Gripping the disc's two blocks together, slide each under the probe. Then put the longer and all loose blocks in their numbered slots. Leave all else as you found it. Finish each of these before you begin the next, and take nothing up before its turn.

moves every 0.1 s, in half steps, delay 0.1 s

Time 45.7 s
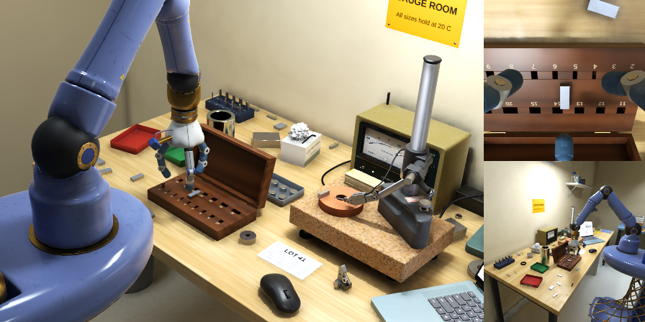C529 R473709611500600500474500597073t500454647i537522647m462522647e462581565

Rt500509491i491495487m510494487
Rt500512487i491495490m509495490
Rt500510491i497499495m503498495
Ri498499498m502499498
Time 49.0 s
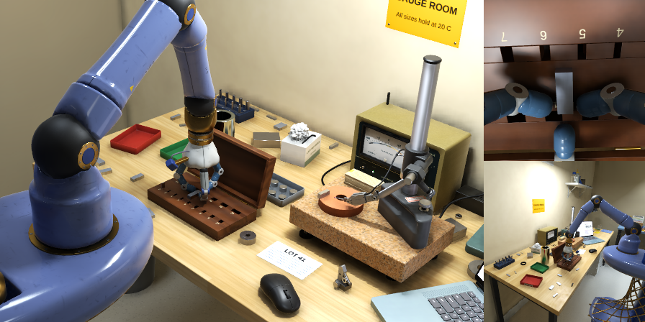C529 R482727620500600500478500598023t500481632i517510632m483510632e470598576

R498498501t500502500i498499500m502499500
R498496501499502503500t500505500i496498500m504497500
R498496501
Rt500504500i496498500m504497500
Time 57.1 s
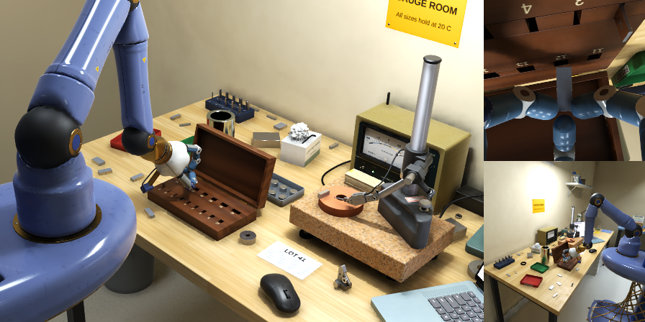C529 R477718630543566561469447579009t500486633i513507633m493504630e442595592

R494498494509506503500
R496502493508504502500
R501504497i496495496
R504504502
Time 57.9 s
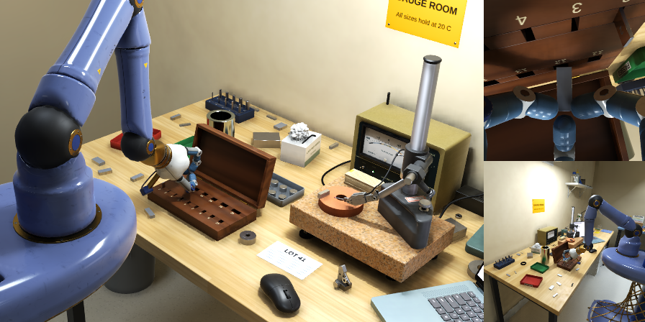C529 R477719630544564563472443577009t500486633i513507633m493504630e444598593

R506500501
hold
hold
hold
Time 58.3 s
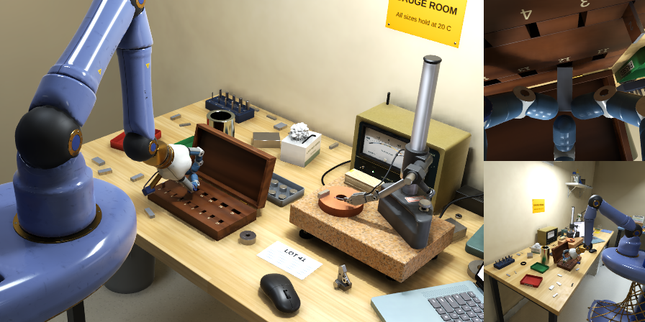C529 R478719630544564563472443577009t500486633i513507633m493504630e444598593

R500500500501502497500
R500502500500502493500
R498502501496502491500
R497502502493500490500
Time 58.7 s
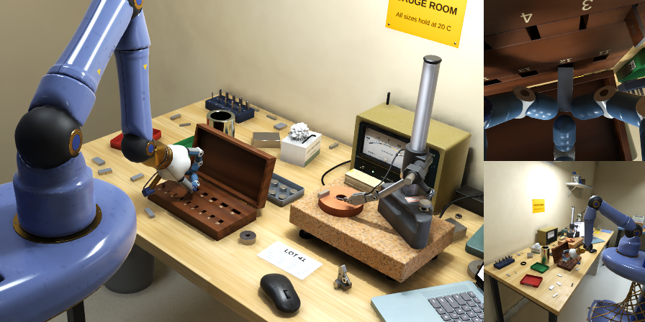C529 R478719630547562563470444578009t500486633i512508633m493504630e443599594

R494504502492500491500
R494506502492500491500
R497504502494500494500
hold
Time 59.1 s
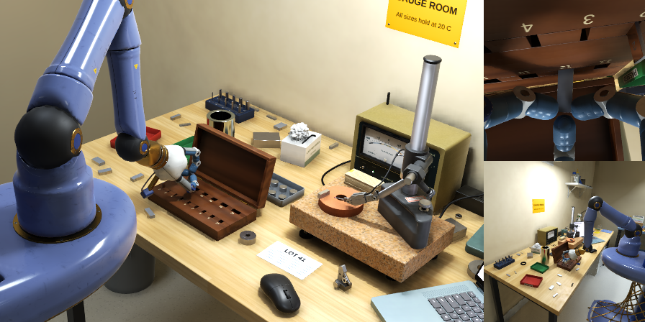C529 R477720631551563559467451580009t500486633i512508633m493504630e438600596

hold
hold
R496500498492500498500
R493502497483498497500
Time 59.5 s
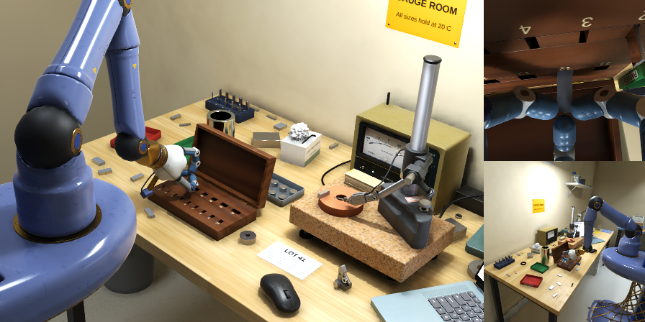C529 R477720631551563558467452581009t500486633i512508633m493504630e437600596

R493502497482498498500
R494502499486500500500
R496504501488500501500
R496504501490500499500t500503499i498495498
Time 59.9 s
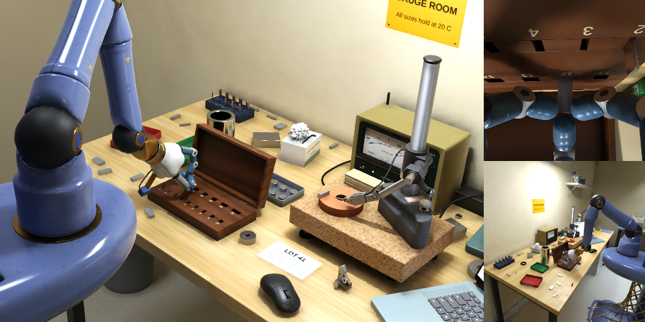C529 R476721630551569551465462586009t500486633i512508633m493504630e433598595

Rt500501499i499498499
Rt500499500i501500500
Rt500498500i501501500m499501500
R500500500t500498500i502502500m498501500
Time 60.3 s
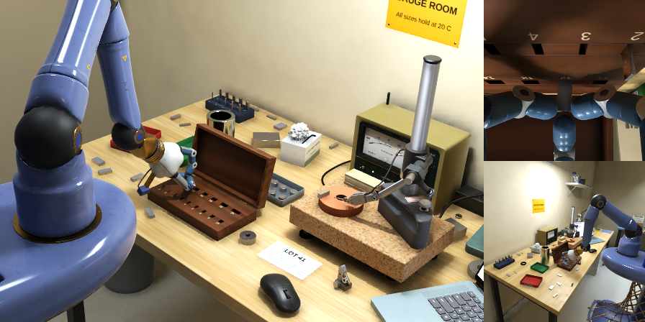C529 R475721630551571549465465587009t500485633i513508633m493504630e431597596

Rt500497500i503502500m493504501
Rm493504502
Rm494503502
Ri501500500
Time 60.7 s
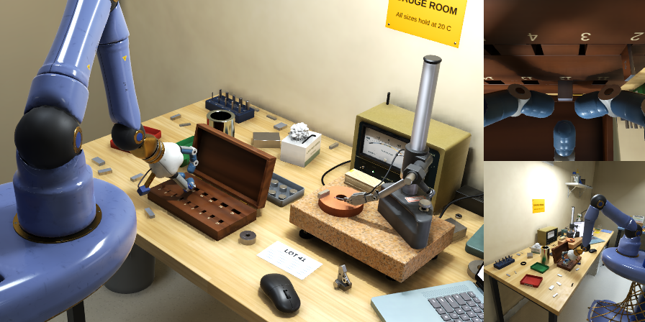C529 R475722630551571549465465587018t500482633i515510633m487508631e431597596

Rm498501501
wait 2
R497480495
R493460493498498504500
R496452493494496516500
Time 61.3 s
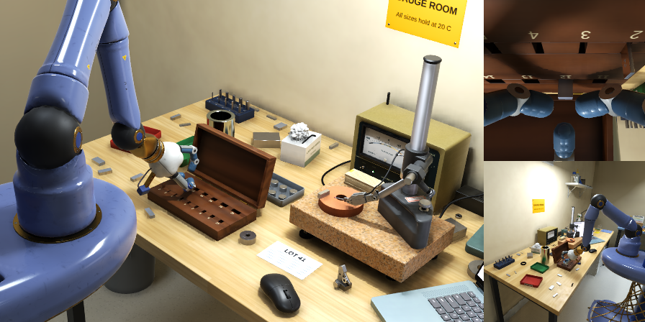C529 R475720630551571549465465587021t500482633i516509633m484509632e430596595

R502456496491494530500
R505458497483494543500
R504458495472494548500
R503458493459496544500
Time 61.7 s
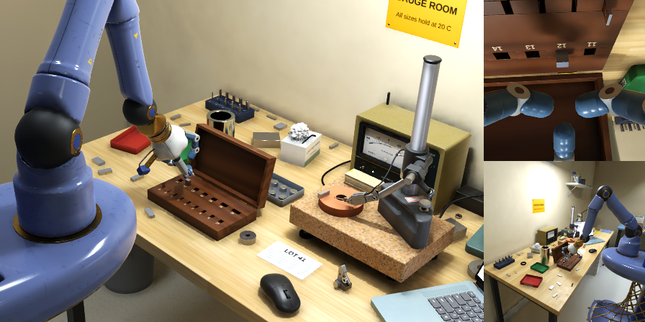C529 R474711629535583544469465589021t500482633i516509633m484509632e438582582

R504460495452498539500t500501500i499499500
R499452503448500534500
R500438514449500529500
R503422537468498517500
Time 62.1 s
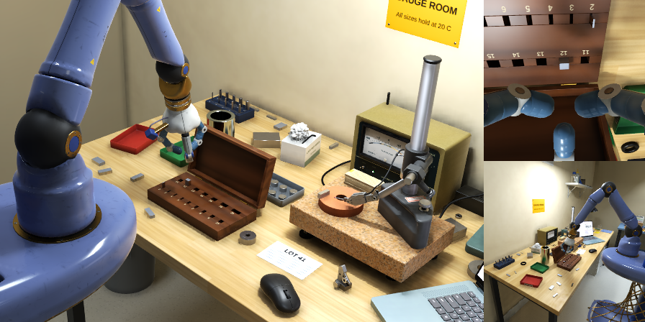C529 R473702627508599515475488596020t500482633i515509633m484509632e443577574

R507410558486500507500
R509402568
R508404569
R509404571
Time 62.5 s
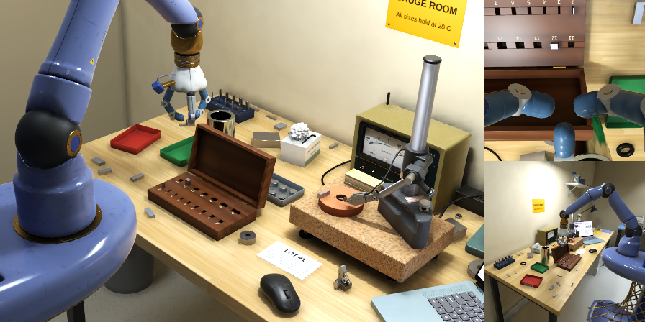C529 R474683637500600500476500597020t500483633i515509633m484509632e442579577

R508406569
R506414563
R505426554
R506444542
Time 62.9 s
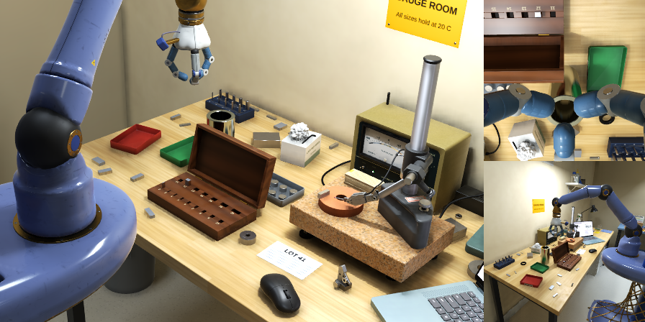C529 R476664652500600500476501597020t500483633i515509633m484509632e442582581

R504464528
R500482514
hold
hold
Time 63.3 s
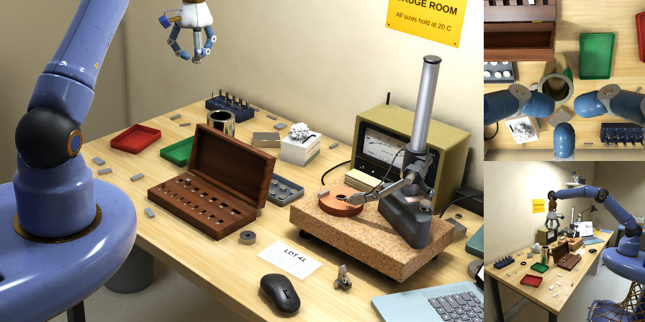C529 R477655658500600499476501597020t500483633i515509633m484509632e444587584

hold
hold
B503501500
B507501500
B512502500
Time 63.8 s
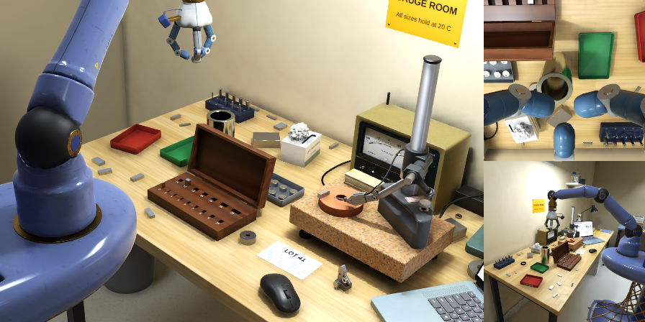C529 R477655658500600500476500597020t500483633i515509633m484509632e444587585

B517503500
R501500502 B522503500
B526504501
B530505501
